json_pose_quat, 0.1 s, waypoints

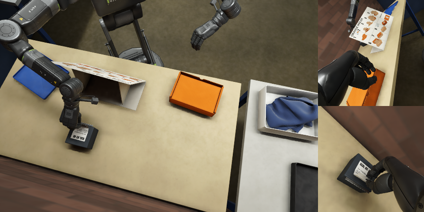R 547 -440 926, -6 -13 -99, 78 -62 4, 0, tips 15 40 123, 23 51 125, 6 51 125, -9 40 58, -21 40 53. L 425 266 989, 17 -26 -95, 4 97 -25, 10, tips 15 -34 124, 21 -59 125, 4 -59 125, -13 -60 122, -27 -62 109. Base. Camera 910 -153 1818, -30 12 -95, 41 91 -2
{"right": {"position": [0.547, -0.440, 0.926], "rotation": [0.046, 0.899, 0.431, -0.054], "gripper": 0.000, "thumb": [0.015, 0.040, 0.123], "index": [0.023, 0.051, 0.125], "middle": [0.006, 0.051, 0.125], "ring": [-0.009, 0.040, 0.058], "little": [-0.021, 0.040, 0.053]}, "left": {"position": [0.425, 0.266, 0.989], "rotation": [0.087, 0.010, 0.988, -0.129], "gripper": 0.010, "thumb": [0.015, -0.034, 0.124], "index": [0.021, -0.059, 0.125], "middle": [0.004, -0.059, 0.125], "ring": [-0.013, -0.060, 0.122], "little": [-0.027, -0.062, 0.109]}, "base": [0.000, 0.000, 0.000]}

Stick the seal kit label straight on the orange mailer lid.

{"right": {"position": [0.559, -0.450, 0.945], "rotation": [0.075, 0.899, 0.429, -0.041], "thumb": [0.016, 0.051, 0.120], "index": [0.022, 0.046, 0.123], "middle": [0.005, 0.045, 0.122], "ring": [-0.010, 0.041, 0.057], "little": [-0.021, 0.040, 0.052]}, "left": {"rotation": [0.087, 0.010, 0.988, -0.130], "gripper": 0.009, "thumb": [0.015, -0.035, 0.124], "middle": [0.004, -0.059, 0.126]}, "base": [0.000, -0.001, 0.001]}
